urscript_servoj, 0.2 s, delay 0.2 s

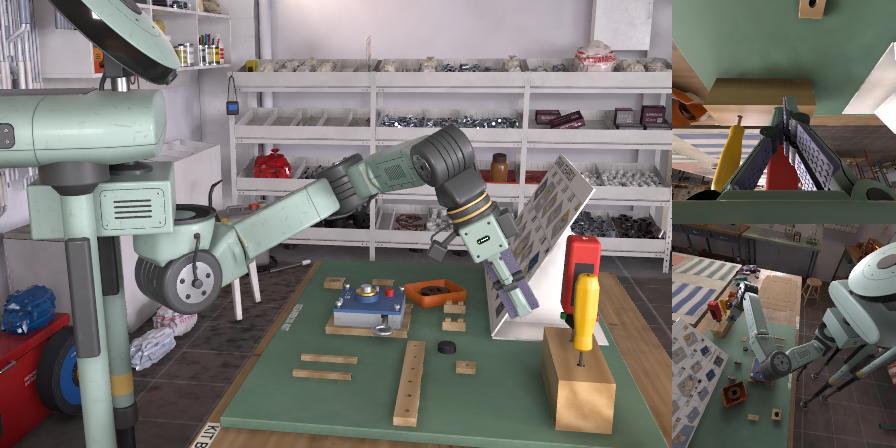R joints -30 106 69 109 93 90 119, 717 -238 138, 46 -17 -87, 34 94 0, 0. Torso joints 602. Base. Camera 269 -1188 502, 18 96 -23, 98 -18 -1
servoj([-0.5272, 1.8575, 1.2036, 1.8943, 1.6250, 1.5732, 2.0789])
rq_move(255)
set_torso([0.602])
set_base([0.000, 0.000, 0.0000])

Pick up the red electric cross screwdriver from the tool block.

servoj([-0.3566, 1.9347, 1.2162, 1.4877, 1.3441, 1.8279, 2.2685])
rq_move(170)
